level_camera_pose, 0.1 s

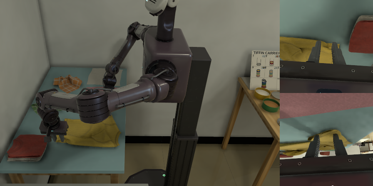R -157 990 1196, -3 68 -73, 100 0 -4, 30. L -343 871 857, 1 97 26, -100 0 4, 24. Base. Camera 1868, 2 57 82, 100 -4 0
R461748549497568427600500496030 L414718464501597526400500504024 B500500500

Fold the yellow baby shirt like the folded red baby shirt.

R461748549497568427600500496028
